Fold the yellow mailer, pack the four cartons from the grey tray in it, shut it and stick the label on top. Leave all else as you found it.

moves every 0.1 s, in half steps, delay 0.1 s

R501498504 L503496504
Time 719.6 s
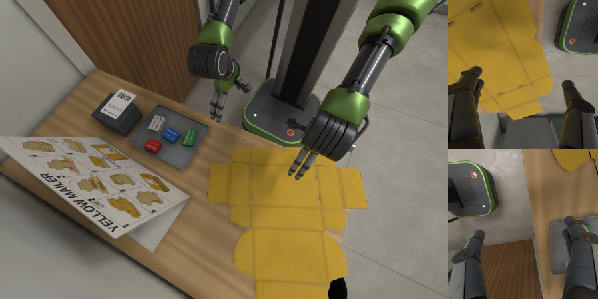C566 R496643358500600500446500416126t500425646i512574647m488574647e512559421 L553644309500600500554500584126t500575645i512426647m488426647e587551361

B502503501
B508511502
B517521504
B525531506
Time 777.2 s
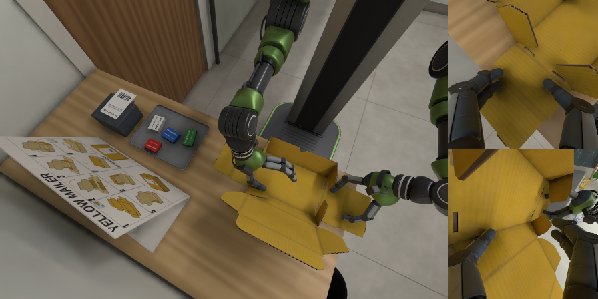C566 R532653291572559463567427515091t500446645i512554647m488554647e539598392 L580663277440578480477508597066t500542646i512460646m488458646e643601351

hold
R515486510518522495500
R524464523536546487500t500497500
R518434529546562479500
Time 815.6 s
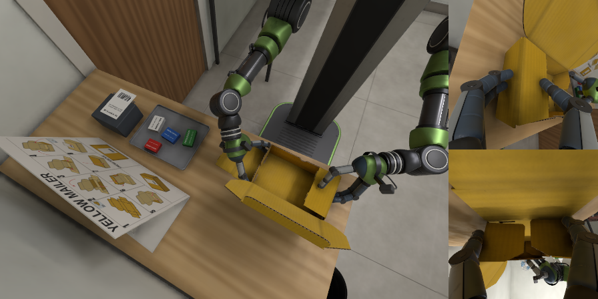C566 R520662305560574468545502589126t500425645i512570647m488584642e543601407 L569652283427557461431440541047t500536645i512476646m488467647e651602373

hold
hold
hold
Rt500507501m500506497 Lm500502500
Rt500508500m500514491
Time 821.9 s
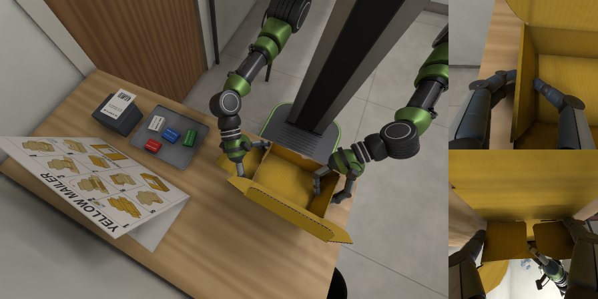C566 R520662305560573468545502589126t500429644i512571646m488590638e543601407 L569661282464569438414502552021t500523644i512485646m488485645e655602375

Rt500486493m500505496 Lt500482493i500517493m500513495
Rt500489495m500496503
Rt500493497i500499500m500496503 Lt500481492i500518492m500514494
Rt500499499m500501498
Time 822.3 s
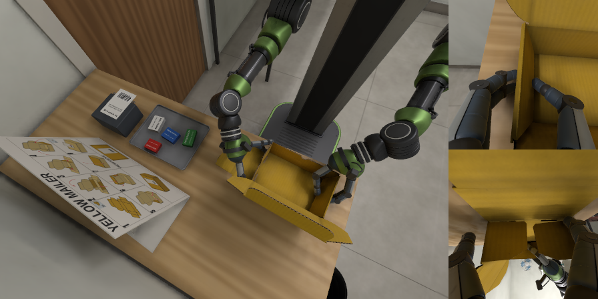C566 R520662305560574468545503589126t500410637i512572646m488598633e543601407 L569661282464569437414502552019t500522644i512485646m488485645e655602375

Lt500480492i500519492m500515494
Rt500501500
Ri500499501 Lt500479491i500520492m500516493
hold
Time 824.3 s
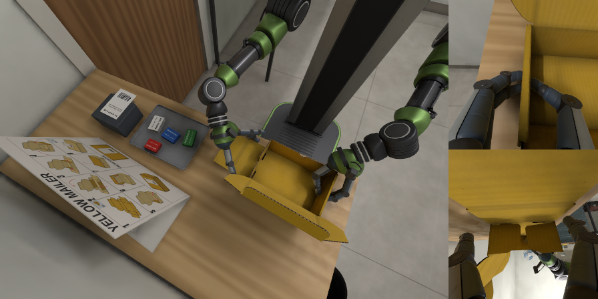C566 R513659314565567464549500587126t500410638i512572646m488597634e543602410 L568661283464569438415502552007t500517642i512492644m488493642e655602375

Rm500497502
hold
R495482512488500511500t500519507i500495500m500501497
R484450529467498532500m500502497
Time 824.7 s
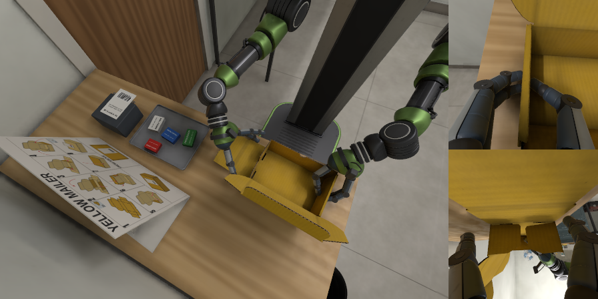C566 R513659314565567464549500587126t500411639i512571647m488595636e543602410 L568661282464569438415502552007t500517642i512493644m488493642e655602375

R483428539453494551500t500515505i500495500
R489424538449488565500t500503501i500495500m500498500
R500434525456482573500t500506501i500495500m500496502
R510448513465476577500t500506500i500495500m500496502
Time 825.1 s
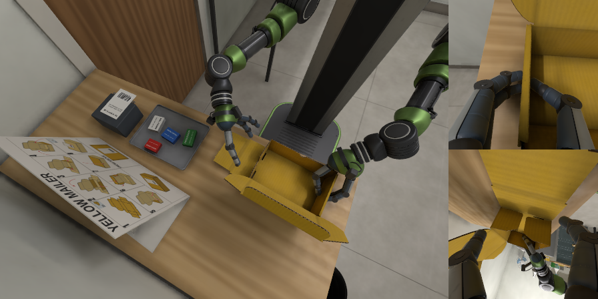C566 R510647320544573448538537585126t500428645i512564647m488595634e553603420 L568661282464569438415502552007t500517642i512493644m488493642e655602375

R517458502473470579500i500496500m500495503 L500500500t500474487i500519491
R522466495477468579500t500504500i500496500
R527470492482464579500t500505500i500495500m500495504
R530474492484462578500t500505500i500495500m500495504
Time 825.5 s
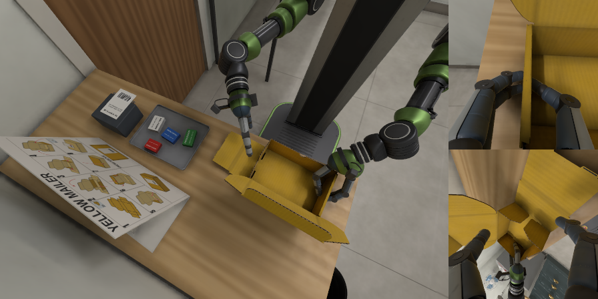C566 R512640319517579441498560580122t500435645i512559647m488590636e561602429 L568661282464569438414502552003t500515642i512494644m488495641e655602374

R532480491485460577500t500505500i500495500m500495504
R533486489484456575500t500505500i500495500m500494504
R531492485485450572500t500505500i500495500m500494504
R530496483487446567500t500505500i500495500m500494504
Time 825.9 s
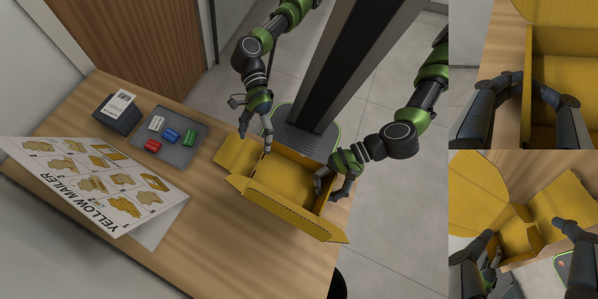C566 R517637317495576435449554567110t500442646i512553647m488584641e563601434 L568661282464569438415502552003t500515642i512494644m488495641e655602374

R527498483488442564500t500505500i500495500m500494503
R526500481488440564500t500505500i500495500m500494503
R526500481489438563500t500505500i500495500m500494503
R525500479488436561500t500505500i500495500
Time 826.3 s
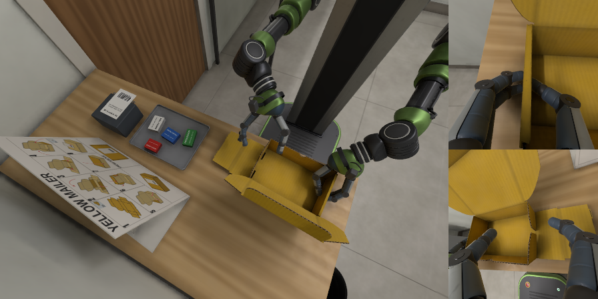C566 R521637314490567426412529538098t500447646i512548647m488577645e561601433 L568661282464569438415502552003t500515642i512494644m488495641e655602374

R524500477490436560500t500505500i500495500m500496501
R524500477489436559500t500505500i500495500m500496501
R525498475489434559500t500505500i500495500m500494500
R527500474491434558500t500505500i500495500m500495500
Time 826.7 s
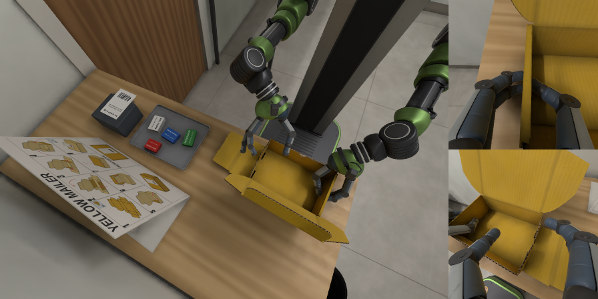C566 R526637309497559419400493499087t500453645i512542647m488572647e557602428 L568661282464569438415502552003t500515642i512494644m488495641e655602374

R527500471493432557500t500505500i500495500m500496500
R532498466492432555500t500505500i500495500m500495500
R534498463491430553500t500505500i500495500m500495500
R536500462489428550500t500505500i500495500 Lt500475487i500518492
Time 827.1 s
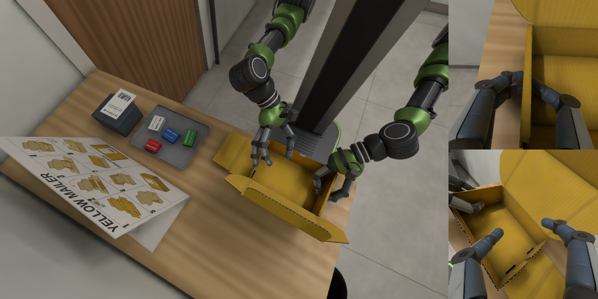C566 R531637303511555418418459461075t500459645i512537647m488565647e552603420 L568661282464569438414502552003t500515642i512494644m488495641e655602374

R536500462487426546500t500505500i500495500m500496500
R532502464483426544500t500505500i500495500m500496500
R532502466480426543500t500505500i500495500m500496500
R532504466479426541500t500505500i500495500m500496500
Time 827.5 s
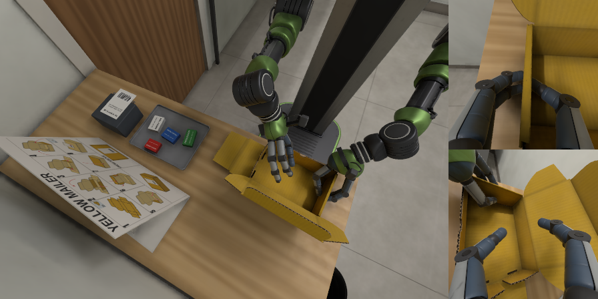C566 R538637296533554422458435437064t500465646i512531647m488560647e547602409 L568661282464569438414502552003t500515642i512494644m488495642e655602375

R532504466479426541500t500505500i500495500m500496500
R534504463478424539500t500505500i500495500m500496500
R541506459478424539500t500505500i500495500m500495500
R549508452478424539500t500505500i500495500m500495500
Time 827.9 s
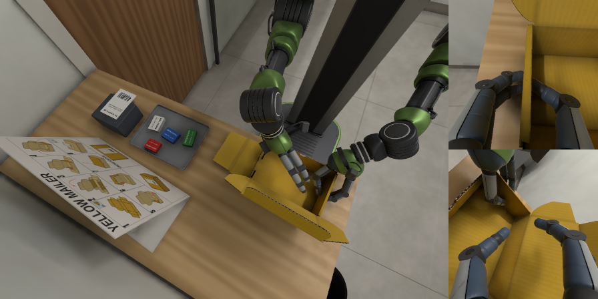C566 R544638290553555435507421439053t500470646i512526647m488555647e544600398 L568661282464569438414502552003t500515642i512494644m488495642e655602375

R558510447483430539500t500505500i500495500m500495500
R565512443491442537500t500505500i500495500m500495500
R567514444501454534500t500505500i500495500m500495500
R568518449507466533500t500505500i500495500m500495500
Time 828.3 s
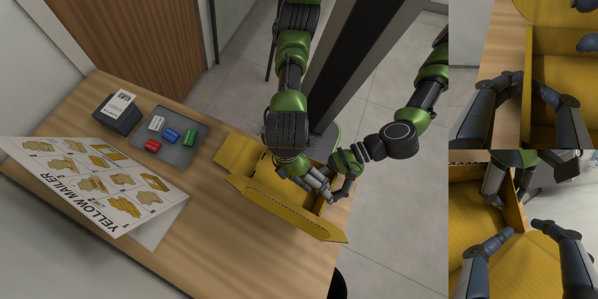C566 R555641280562564455548423457042t500476646i512520647m488550647e544596385 L568661282464569438414502552003t500515642i512494644m488495642e655602375

R554516461507478526500t500505500i500495500m500495500
R532508480504490516500t500505500i500495500m500495500
R510502494t500505500i500495500m500495500
Rt500505500i500495500m500495500
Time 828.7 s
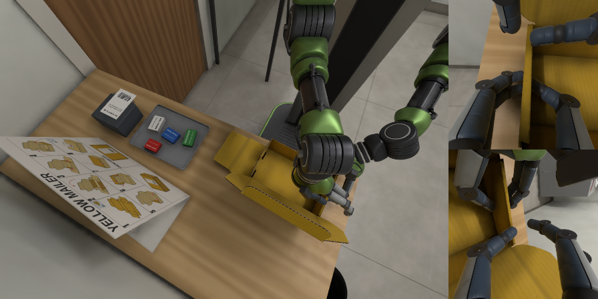C566 R563644274558574465563433462030t500482646i512514647m488544647e548590373 L568661282464569438415502552003t500515642i512494644m488495642e655602375

Rt500505500i500495500m500495500
Rt500505500i500495500m500495500
Rt500505500i500495500m500495500
Rt500505500i500494500m500495500
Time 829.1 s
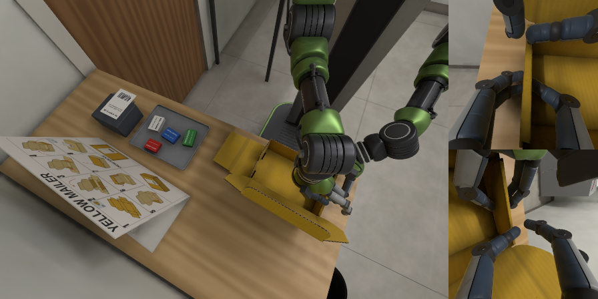C566 R563644274557574465564433462019t500488646i512509647m488539647e548590373 L568661282464569438415502552003t500515642i512494644m488495642e655602375

Rt500505500i500496500m500495500
Rt500505500m500495500
Rm500495500
Rm500495500
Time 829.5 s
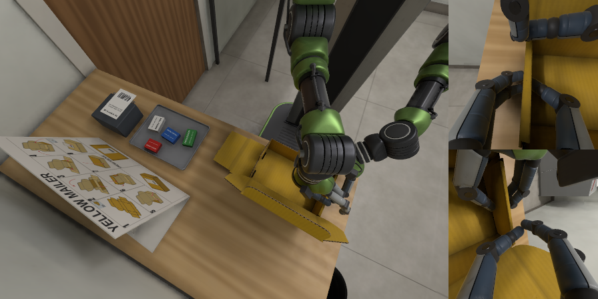C566 R563644274557574465563433462008t500493646i512505647m488533647e548590373 L568661282464569438415502552003t500515642i512494644m488495642e655602375

Rm500495500
R499498503m500495500
R492498507m500495500
R487496510m500495500
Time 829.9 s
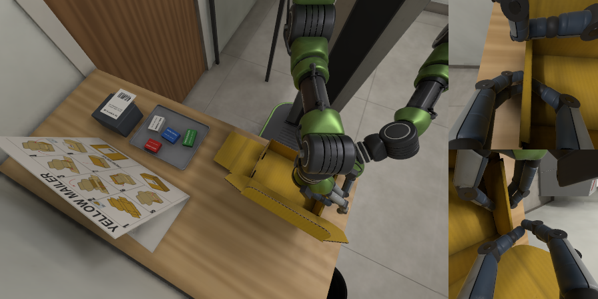C566 R563644274557574465563433462005t500494646i512505647m488528647e548590373 L568661282464569438415502552003t500515642i512494644m488495642e655602375

R489498509m500495500
R494498506m500495500
Rm500495500
Rm500495500
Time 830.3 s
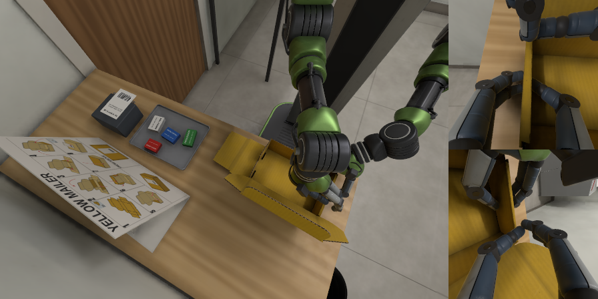C566 R561644275557574465563433462002t500494646i512505647m488522647e548591374 L568661282464569438415502552003t500515642i512494644m488495642e655602375

Rm500495500
Rm500495500
Rm500495500
Rm500495500
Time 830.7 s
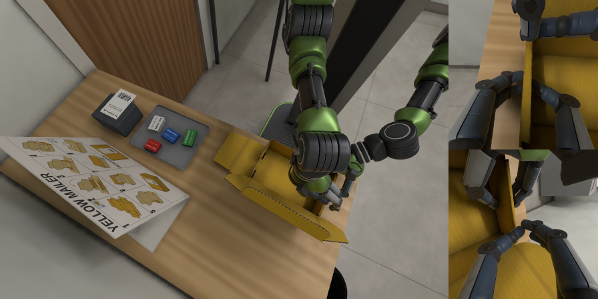C566 R561644275557574465563433462000t500494646i512505647m488517647e548591374 L568661282464569438415502552003t500515642i512494644m488495642e655602375

Rm500495500
Rm500495500
R501500502m500494500
R501502502m500494500
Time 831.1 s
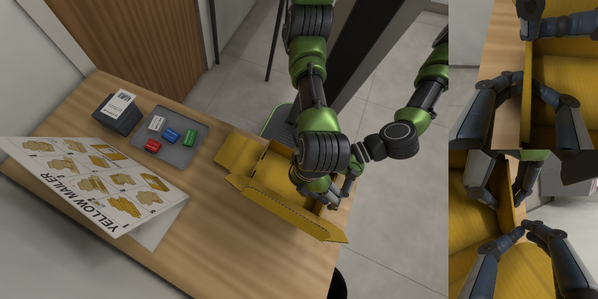C566 R561643275557574465563433462000t500494646i512505647m488511647e548591374 L568661282464569438415502552003t500515642i512494644m488495642e655602375

R501504502m500494500
R499504503t500504498i500496498m500497498
R499504503t500510495i500491496m500494496
R500504504t500517491i500486493m500489494
